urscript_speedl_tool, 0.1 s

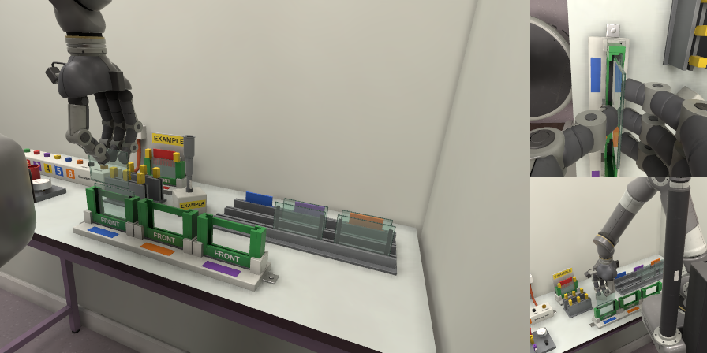R -296 152 583, 4 99 11, 37 -12 92, 0, tips 0 -11 175, 30 10 178, 0 10 177, -30 10 178. Camera 328, 2 30 95, 100 -7 0

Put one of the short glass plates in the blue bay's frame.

speedl(in_tool([-0.010, 0.002, 0.061, -0.02, 0.17, 0.06]), a=5)
rq_move(255)
set_thumb([0.000, 0.000, 0.000])
set_index([0.000, 0.000, 0.000])
set_middle([0.000, 0.000, 0.000])
set_ring([0.000, 0.000, 0.000])
